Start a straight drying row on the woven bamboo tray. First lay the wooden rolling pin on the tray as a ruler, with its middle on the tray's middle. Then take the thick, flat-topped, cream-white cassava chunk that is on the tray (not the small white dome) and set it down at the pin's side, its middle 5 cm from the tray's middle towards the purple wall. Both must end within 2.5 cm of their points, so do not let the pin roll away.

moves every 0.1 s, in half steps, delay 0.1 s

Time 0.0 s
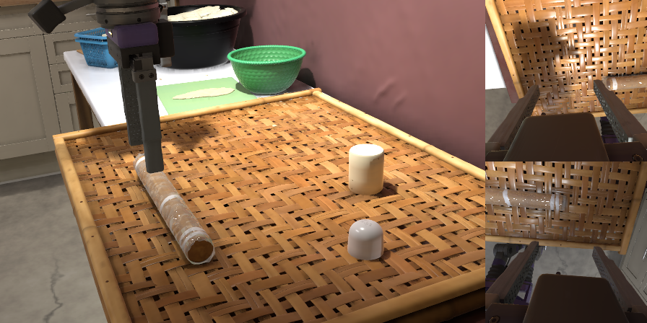C523 R472561400500600500536500407080e375464394 L462560514500600500537500407080e365473485

hold
R500504508500492500500
R498508522500480500500
R496512534500470500500
R497514540500464500500
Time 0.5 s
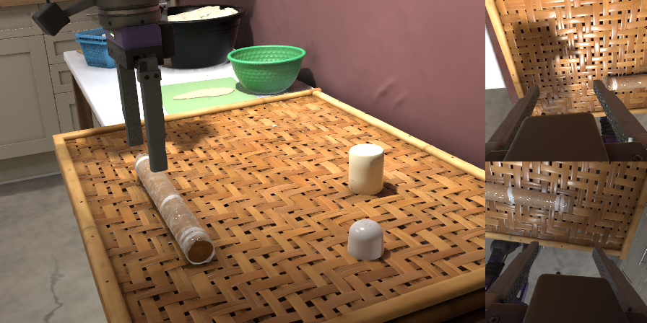C523 R472563404500600500548500412080e376464395 L462560514500600500537500407080e365473485

R499516544500460500500
R497516546500460500500
R497516544500460500500
R497516544500460500500
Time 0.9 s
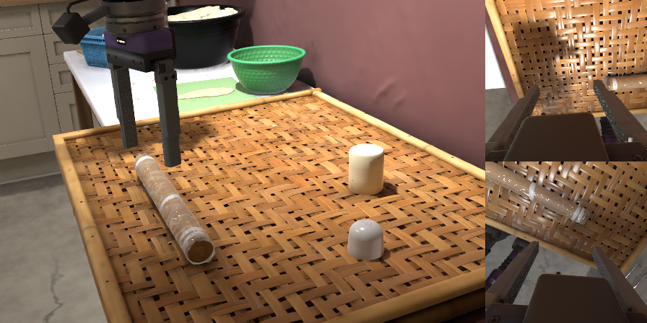C523 R472566413500600500572500430080e378464396 L462560514500600500537500407080e365473485

R497516544500460500500
R497516544500460500500
R497516544502462500500
R499514544502462500500
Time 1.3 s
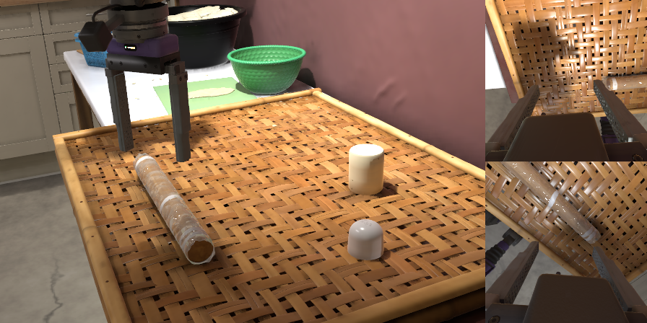C523 R471570423500600500589500455080e381465397 L462560514500600500537500407080e365473485

R499514544500460500500
R497516544500460500500
R497518546500460500500
R497518544500460500500
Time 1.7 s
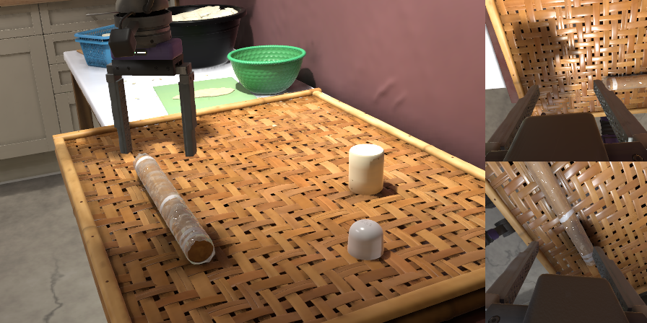C523 R471573432500600500599500483080e384466400 L462560514500600500537500407080e365473485

R497520542500460500500
R497524540502462500500
R499528538502462500500
R498532532500460500500
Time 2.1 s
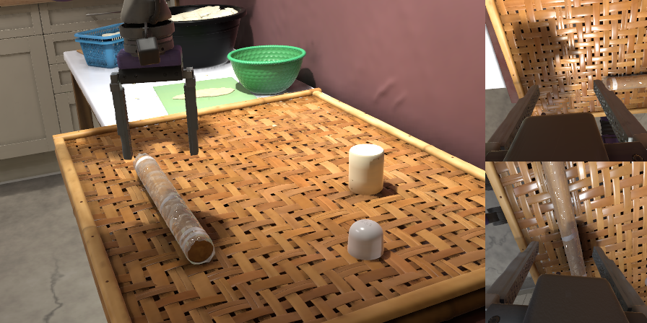C523 R470578441500600500599500512080e388468403 L462560514500600500537500407080e365473485

R498534524500462500500
R500532512500468500500
R500522504500478500500
R498508500500490500500
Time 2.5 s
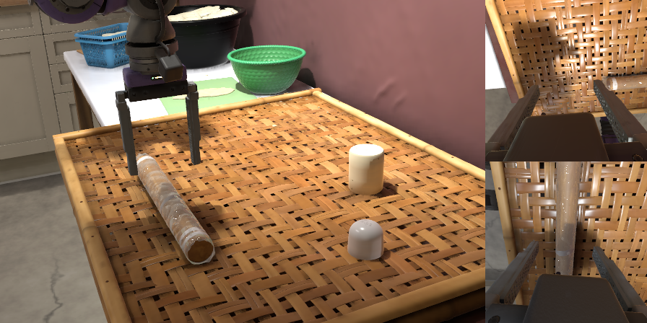C523 R470585444500600500594500535080e392470405 L462560514500600500537500407080e365473485

hold
R500500500
hold
R502510500
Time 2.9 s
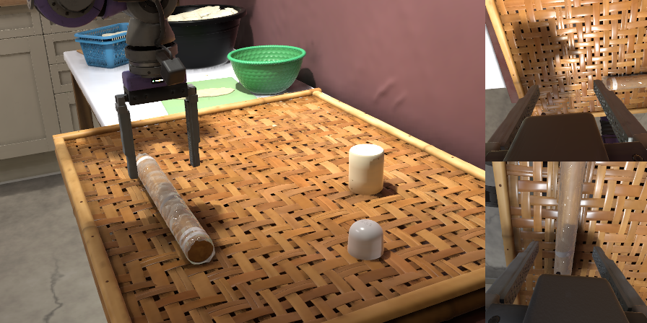C523 R470585444500600500593500536080e392470405 L462560514500600500537500407080e365473485

R500524500
R500544502
R500562502500500500472
R502560502
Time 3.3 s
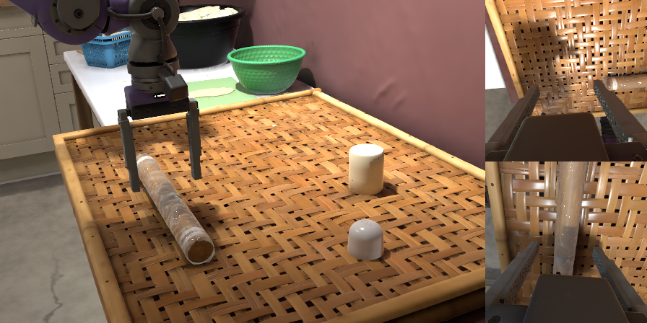C523 R470594445500600500593500536080e397473408 L462560514500600500537500407080e365473485

R502542500
R500524500
hold
hold
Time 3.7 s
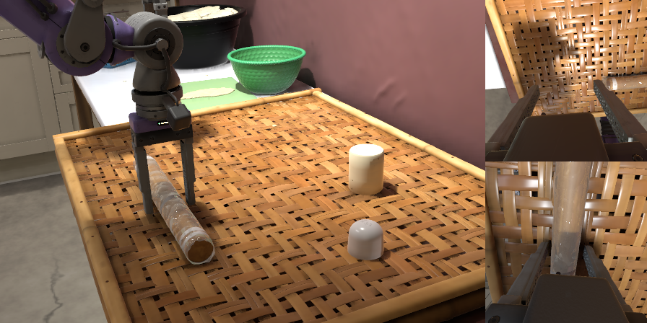C523 R470600445500600500593500536052e400476410 L462560514500600500537500407080e365473485

R500500500500500500460
R500500500500500500460
R500500500500500500462
hold
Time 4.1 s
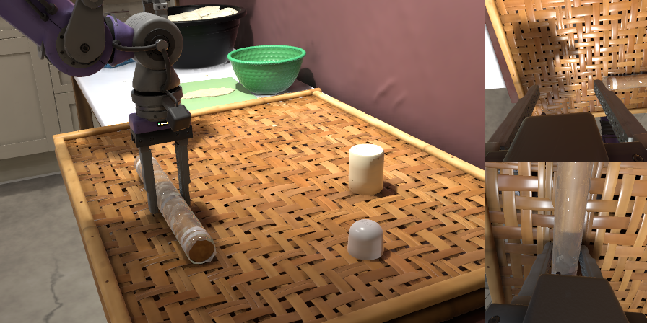C523 R470600445500600500593500536037e400476410 L462560514500600500537500407080e365473485

hold
R502490502
R504476504
R506462504
R506454506
R506464504
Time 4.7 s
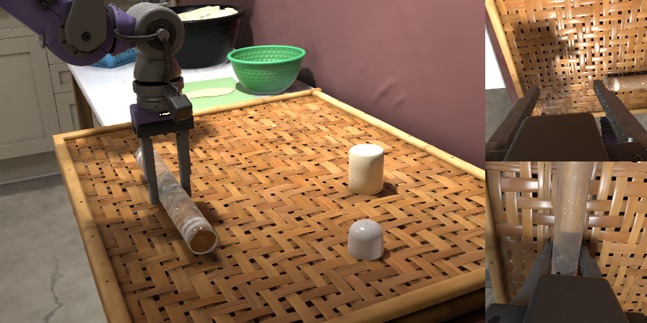C523 R471594445500600500593500536037e397474408 L462560514500600500537500407080e365473485

hold
hold
R502498502
R512498510
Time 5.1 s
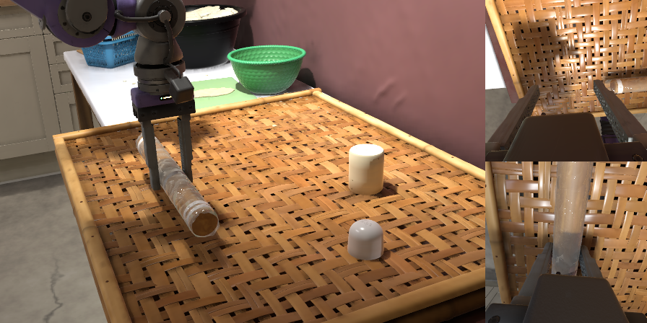C523 R472591446500600500593500536037e396473408 L462560514500600500537500407080e365473485

R524500520
R546500533
R565498547
R575498555
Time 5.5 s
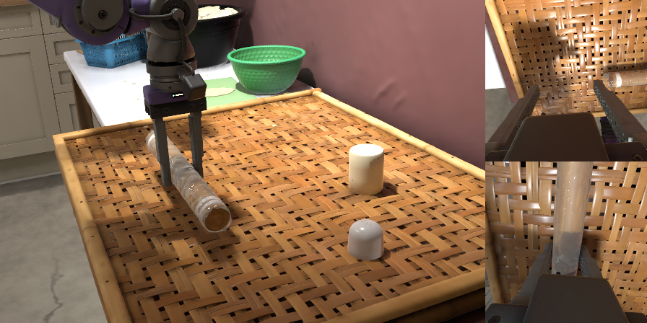C523 R479591451500600500593500536037e403478412 L462560514500600500537500407080e365473485

R577500557
R579500557
R577502557
R569510551
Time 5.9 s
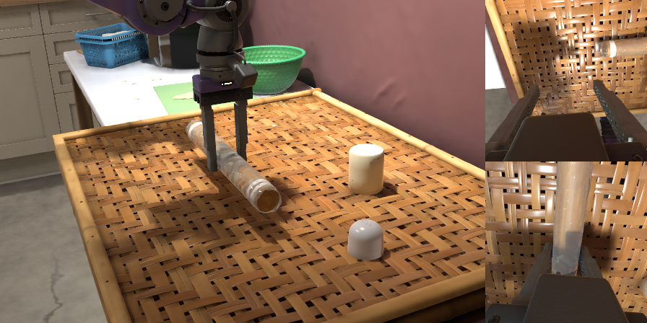C523 R496591463500600500593500536037e414490419 L462560514500600500537500407080e365472485

R557520543
R538528529
R522532518
R510528508
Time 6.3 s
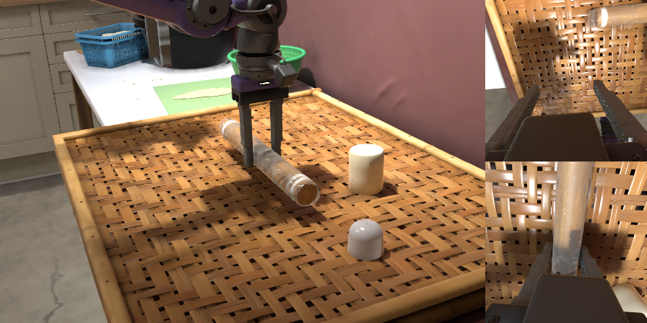C523 R507596471500600500593500536037e422502424 L462560514500600500537500407080e365473485

R504520502
hold
hold
hold
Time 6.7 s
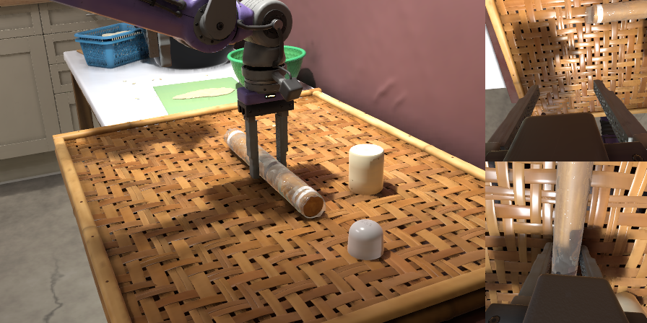C523 R508600472500600500593500536037e422503424 L462560514500600500537500407080e365473485

R500500500500500500515
hold
hold
hold
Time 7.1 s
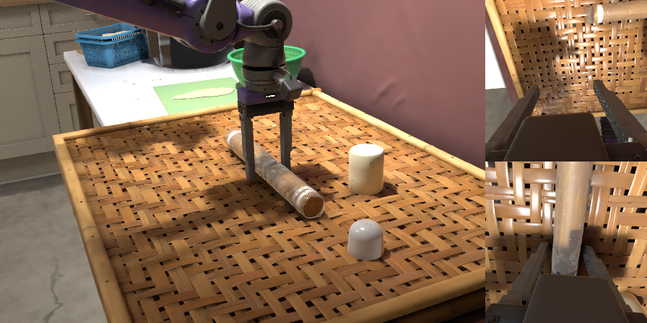C523 R508600472500600500593500536052e423503424 L462560514500600500537500407080e365473485

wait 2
R500486500502510500508
R500468502506520500528
R502454500508530498500
R506446500510536498500
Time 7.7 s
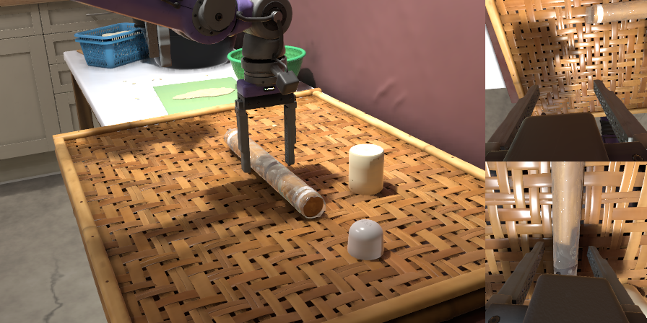C523 R508594472501600503597498524079e421500423 L462560514500600500537500407080e365473485

R512444496510538498500
R522448492510538498500
R534456486510538498500
R544466479510538498500
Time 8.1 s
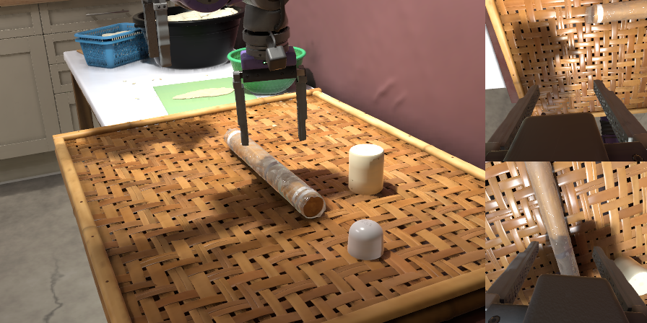C523 R513583470505599510600496495080e419496419 L462560514500600500537500407080e365473485

R548480477510536498500
R552490475510536498500
R554496475510538498500
R556500475510538498500
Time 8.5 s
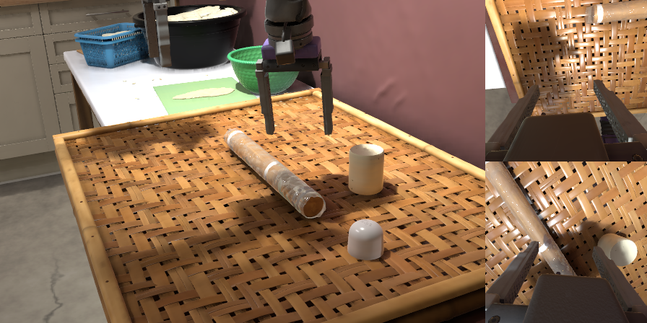C523 R524580465510598515594496467080e423499416 L462560514500600500537500407080e365473485

R556502475510538498500
R556500473510538496500
R554500473510536496500
R552500473510536498500
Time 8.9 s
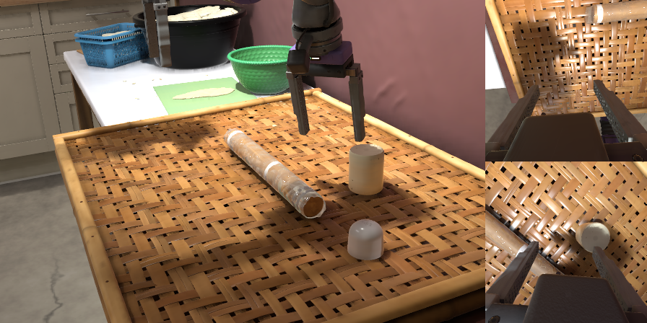C523 R535580459516597519582497442080e428504414 L462560514500600500537500407080e365473485

R546502477510532498500
R538502481508524498500
R520500492504512498500
hold
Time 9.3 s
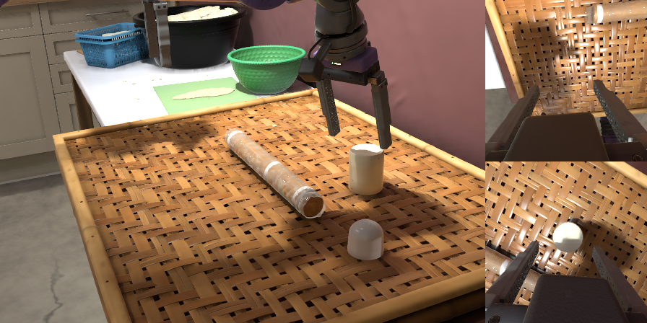C523 R543580455521596521570500428080e431509412 L462560514500600500537500407080e365473485

hold
R504516504
R508534508
R512554514
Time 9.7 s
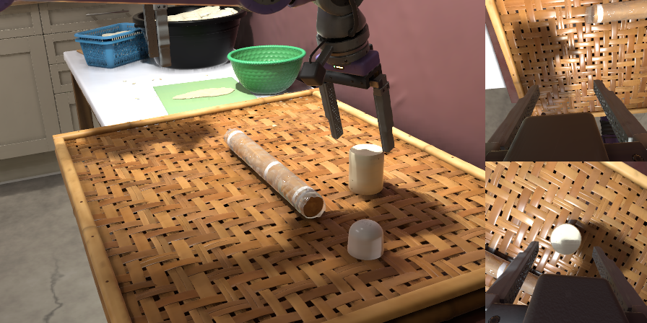C523 R544584456521596521570500428080e432511413 L462560514500600500537500407080e365473485

R516566518500502500488
R514556516
R508536510
R504518504
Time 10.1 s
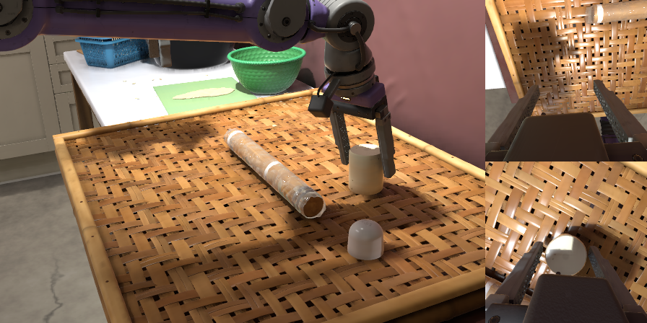C523 R547595459521596520569500428068e435520415 L462560514500600500537500407080e365473485

R500506502
hold
R500500500500500500460
R500500500500500500460
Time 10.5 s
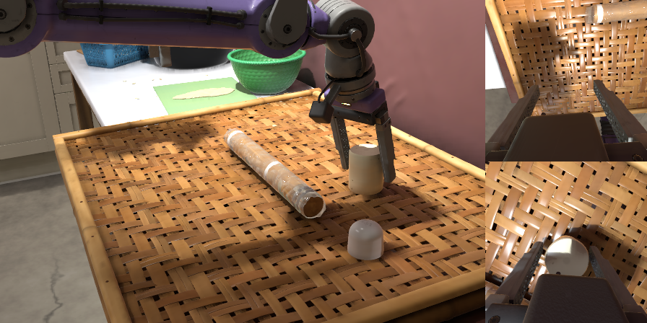C523 R547596459521596520569500428068e435521415 L462560514500600500537500407080e365473485

R500500500500500500460
R500500500500500500460
R500498500500500500490
R498486502500500500490
R494474504500500500490
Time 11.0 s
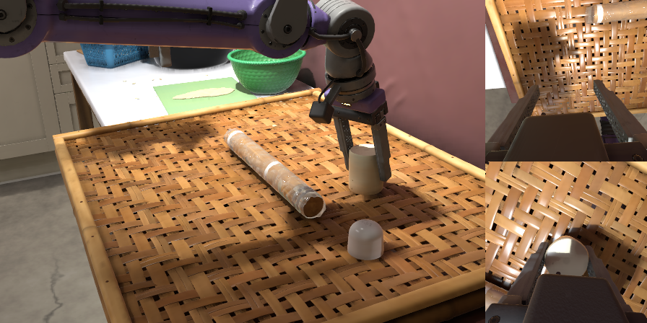C523 R547596459521596520569500428052e435520415 L462560514500600500537500407080e365473485

R492464506
R492462504
R494476502
R498492500
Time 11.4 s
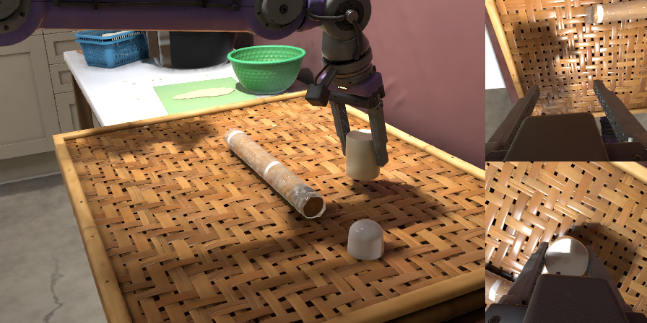C523 R545588460521596520569500428052e434517415 L462560514500600500537500407080e365473485

hold
hold
R486500510
R468500522
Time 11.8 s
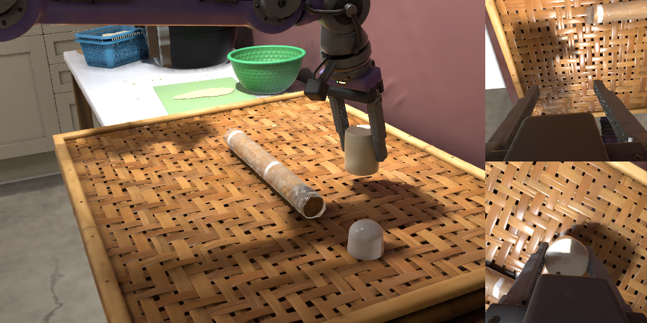C523 R544588461521596521569500428052e433515415 L462560514500600500537500407080e365473485

R445498541
R429498553
R423504557
R429512551
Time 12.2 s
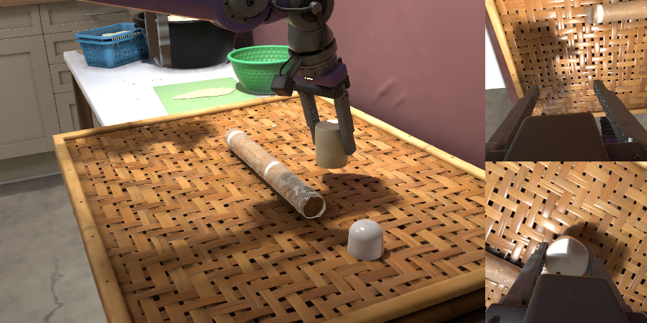C523 R531589471522595520569500428052e425503418 L462560514500600500537500407080e365473485

R447524539
R464530527
R482528512
R494520504
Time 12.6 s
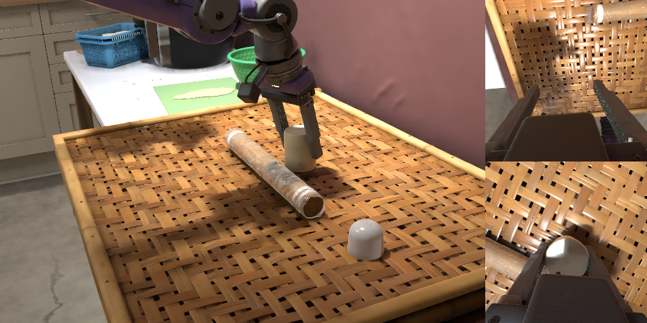C523 R522594477522596520569500428052e422500421 L462560514500600500537500407080e365473485

R498512502
hold
R500500500
hold
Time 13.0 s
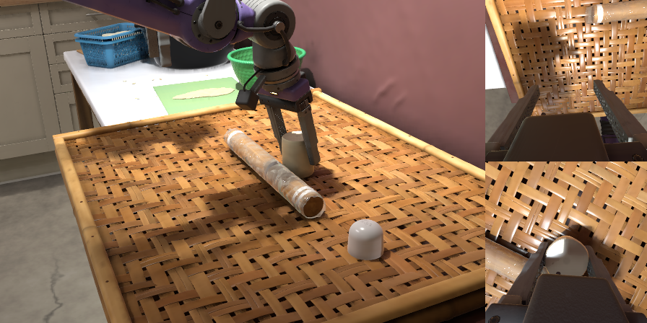C523 R522596478521596520569500428052e422500421 L462560514500600500537500407080e365473485

hold
hold
R500500500500500500516
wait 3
R498490498500500500512
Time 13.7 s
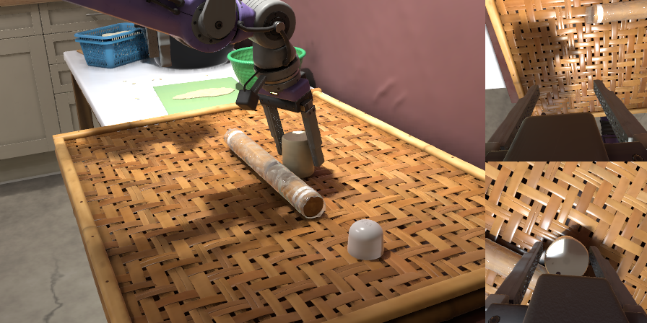C523 R522596478521596520569500428068e422500421 L462560514500600500537500407080e365473485

R496474496
R494448492
R490420488
R486402486
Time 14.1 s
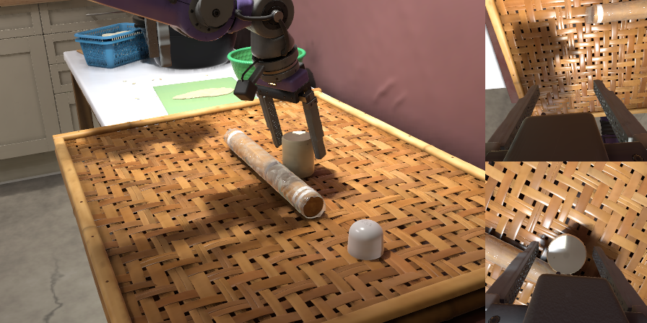C523 R521588476521596520569500428080e419495419 L462560514500600500537500407080e365473485

R484398486
R486410488
R492436490
R496464494
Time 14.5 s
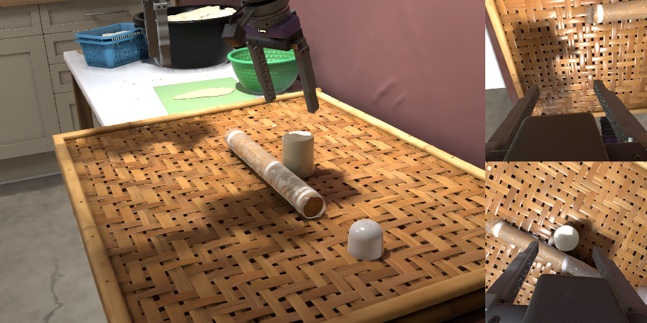C523 R518568474521596520569500428080e413487416 L462560514500600500537500407080e365473485

R498486498
R500496500
hold
hold
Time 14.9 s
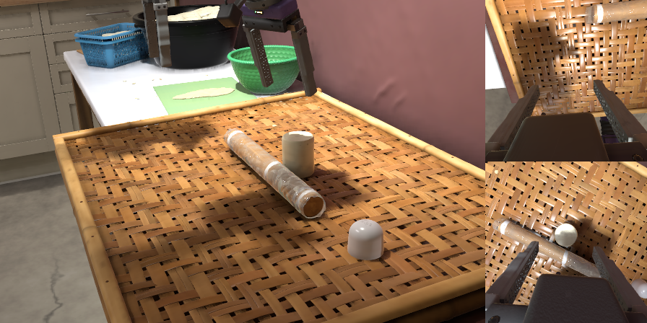C523 R518564473521596520569500428080e412486415 L462560514500600500537500407080e365473485

hold
hold
hold
hold
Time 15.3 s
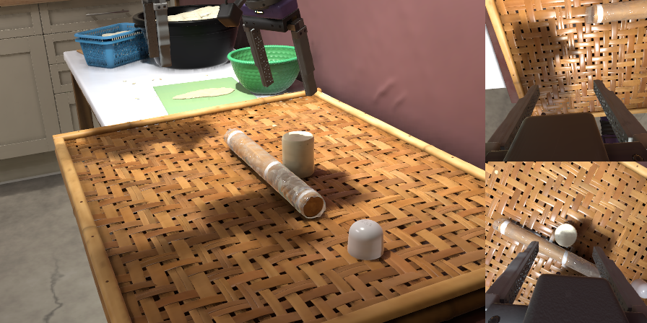C523 R518564473521596520569500428080e412486415 L462560514500600500537500407080e365473485

hold
hold
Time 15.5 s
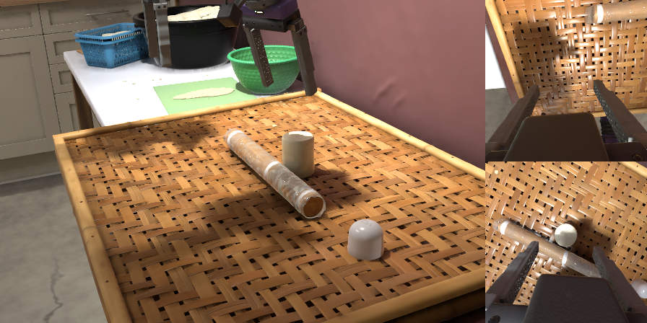C523 R518564473521596520569500428080e412486415 L462560514500600500537500407080e365473485

hold
hold
hold
hold
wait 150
done
